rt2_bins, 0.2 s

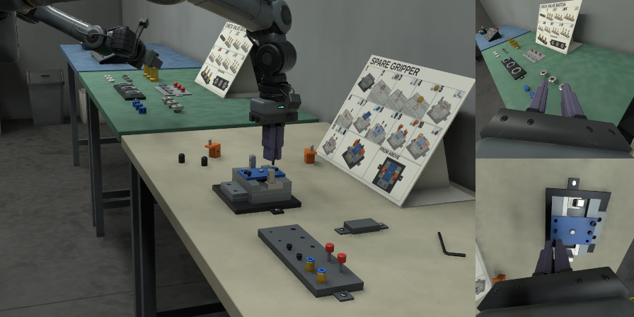R 592 -303 90, 0 0 -100, -97 -24 0, 8. L 496 476 190, 57 72 -38, 66 -69 -32, 29. Base. Camera 91 -1489 455, 32 90 -28, 94 -33 2

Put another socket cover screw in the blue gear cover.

0 128 128 127 128 128 128 255 128 128 128 128 128 128 177 128 128 128
